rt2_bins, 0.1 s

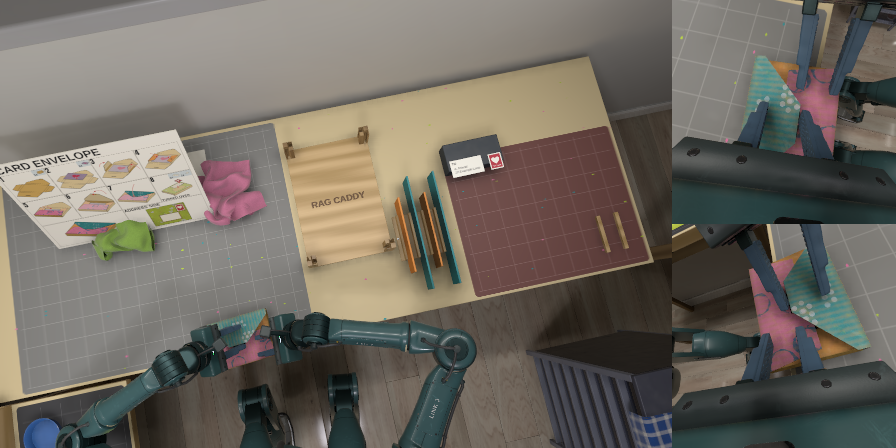R 368 34 834, -12 71 -70, 99 7 -10, 30. L 395 91 839, 17 -56 -81, -99 -10 -14, 40. Base. Camera 440 -162 2092, 16 -2 -99, -15 -99 0

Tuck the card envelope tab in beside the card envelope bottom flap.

0 128 128 128 128 128 128 185 129 128 128 127 132 128 163 128 128 128
